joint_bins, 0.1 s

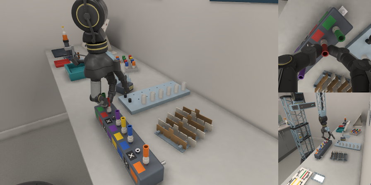R joints 15 67 5 121 10 -11 -66, 523 -75 114, 5 3 -100, 74 67 6, 7, tips 0 -16 174, 30 95 176, 0 14 177, -30 95 177. Torso joints 858. Base. Camera 405 -584 434, 37 78 -50, 90 -44 -2

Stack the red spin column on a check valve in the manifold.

128 128 128 128 128 128 128 0 128 121 131 128 128 128 128 140 134 128 128 128 128 128 128 128
